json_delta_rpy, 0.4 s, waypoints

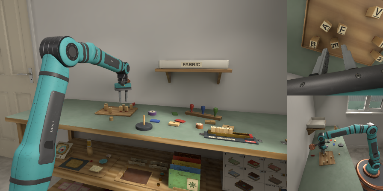R 821 -92 874, 0 0 -100, -52 85 0, 30. Base. Camera -366 -519 1163, 95 22 -20, 23 -97 -1

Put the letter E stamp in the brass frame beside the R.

{"arm": {"position": {"x": 0.1, "y": -0.5, "z": -34.1}, "rotation": {"roll": 0.1, "pitch": 0.0, "yaw": -0.1}}, "base": {"forward": -0.1, "left": 0.1, "turn_left": 0.0}}
